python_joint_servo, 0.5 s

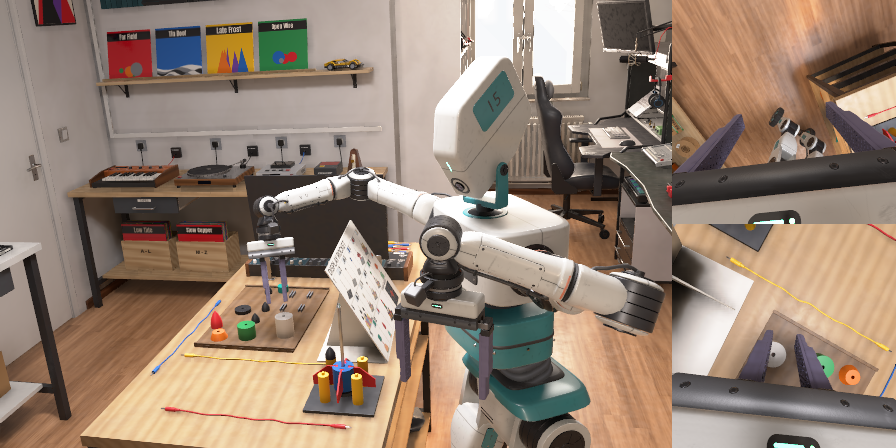R joints 114 63 -119 77 -59 80 -73, 507 -385 139, 4 34 -94, 99 -15 -1, 35. L joints 149 72 -123 105 -67 109 -103, 365 393 283, 0 -1 -100, 70 -71 0, 128. Torso joints 381. Base. Camera 780 1282 890, -25 -92 -31, -96 29 -7
right.servo_j([1.992, 1.091, -2.073, 1.336, -1.025, 1.398, -1.271])
right.gripper.move(0.035)
left.servo_j([2.600, 1.249, -2.138, 1.839, -1.164, 1.897, -1.797])
left.gripper.move(0.128)
torso.move(0.381)
base.move(0.000, 0.000, 0.000)

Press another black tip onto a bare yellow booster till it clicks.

right.servo_j([1.915, 1.116, -2.117, 1.044, -0.995, 1.330, -1.233])
left.servo_j([2.600, 1.247, -2.139, 1.838, -1.164, 1.897, -1.797])
